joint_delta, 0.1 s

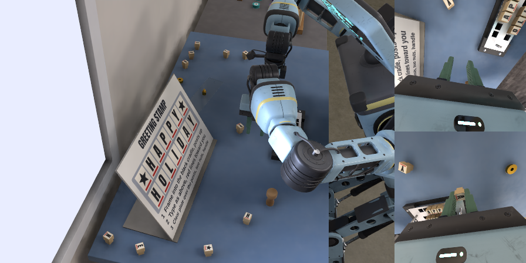R joints 145 35 -105 122 -74 80 89, 410 -119 93, 0 0 -100, -10 -100 0, 21. L joints 133 34 -87 110 103 -95 -20, 460 123 126, 0 0 -100, -99 11 0, 32. Torso joints 347. Base. Camera 563 1089 1033, 6 -72 -69, -99 -10 2

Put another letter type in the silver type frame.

R483471533536495504328489 L499500499500499501500500 T501 B500500500
